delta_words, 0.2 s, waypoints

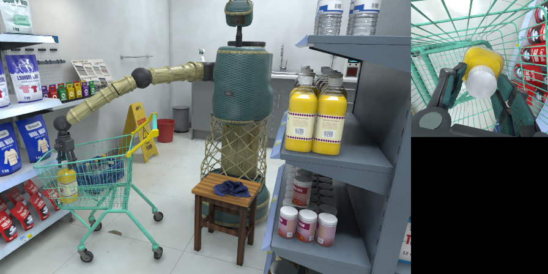R -741 630 1480, 0 100 0, -93 0 37, 55. Base. Camera 1195, 1 29 96, 100 -2 0

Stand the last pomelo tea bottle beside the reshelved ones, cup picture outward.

R right 0 close 40 B500500500
